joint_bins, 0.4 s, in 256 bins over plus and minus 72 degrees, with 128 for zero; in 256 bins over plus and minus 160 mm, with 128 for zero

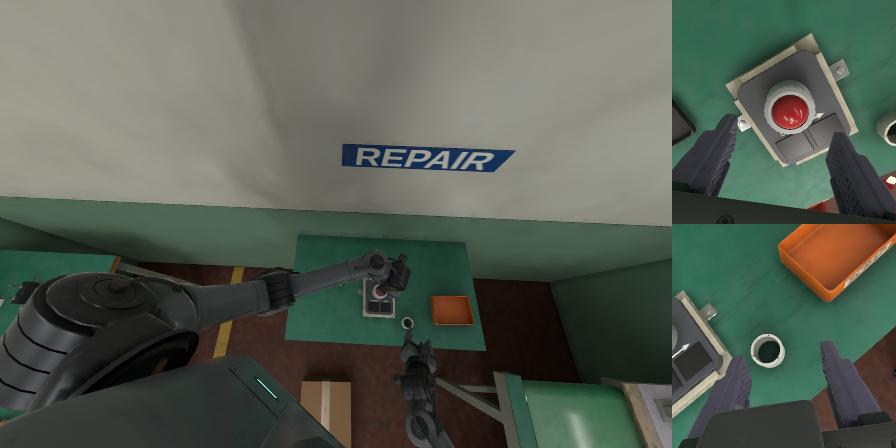R joints 4 48 -76 101 33 -41 54, 341 -227 120, 64 3 -76, 5 -100 0, 60. L joints 18 -4 -37 66 -42 -79 -109, 416 -32 137, 2 0 -100, -12 -99 0, 74. Torso joints 694. Base. Camera 208 35 1004, 33 24 -91, 59 -80 0

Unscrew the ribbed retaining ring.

128 128 128 128 128 128 128 163 135 126 123 116 122 134 117 201 128 128 128 128
